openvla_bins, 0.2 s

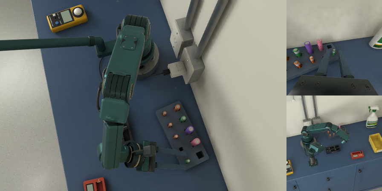R 113 190 775, 89 19 41, -7 96 -29, 26. Camera 1701, 0 -28 -96

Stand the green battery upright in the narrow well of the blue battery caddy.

115 121 107 128 128 128 82
